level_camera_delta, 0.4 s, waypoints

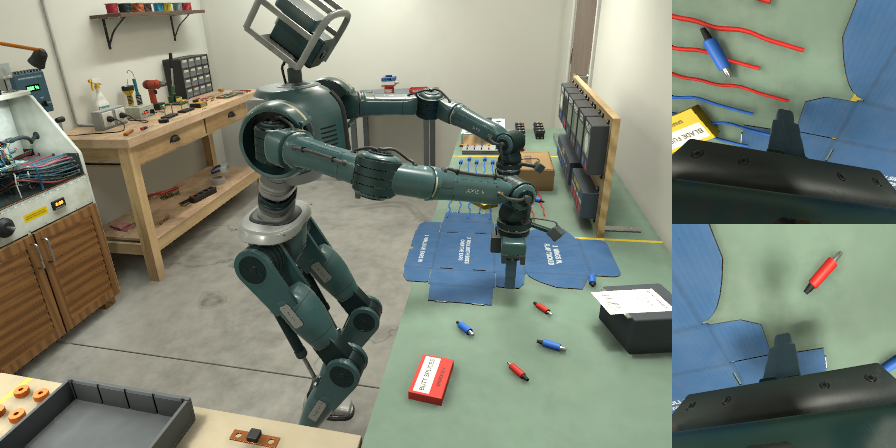R 341 577 971, -1 100 -1, -27 -1 -96, 0. L 457 576 1372, 0 100 0, -27 0 -96, 0. Base. Camera 607, -3 39 92, 100 8 0

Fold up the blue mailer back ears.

R500523501500500500500 L498525501500500500500 B500500500
